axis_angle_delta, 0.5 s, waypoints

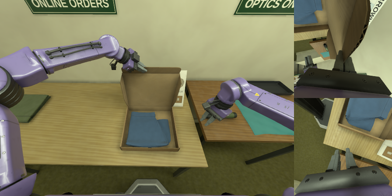R 410 -297 253, -8 16 -98, 88 48 0, 20. L 638 18 408, 32 -65 -69, 90 -1 43, 7. Base. Head 0 48. Camera 128 0 742, 67 0 -74, 0 -100 0

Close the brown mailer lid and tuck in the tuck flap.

right position: 0.1 0.0 0.0
left position: -0.9 0.0 -0.9; rotation: 0.00 -1.00 0.01 18.5; gripper: 0.6
base: 0.0 0.0 0.0
